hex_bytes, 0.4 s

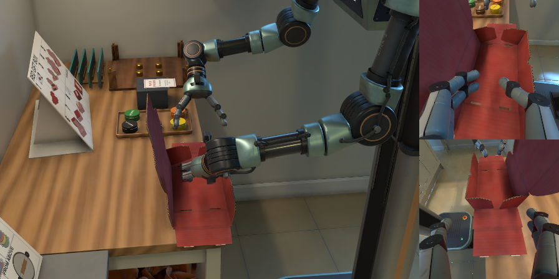R -29 734 1378, 7 64 -76, -100 0 -9, 126, tips 0 -73 145, 12 71 146, -12 75 146. L -25 739 1107, -23 67 70, 97 12 21, 33, tips 0 26 145, 12 -25 146, -12 -25 146. Base. Camera 834, 0 50 87, 100 0 0

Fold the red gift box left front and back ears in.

94975E7498008008002F580085080280072F80180072C80055377D44561787F7FABCF800800800800800800800800800800800800
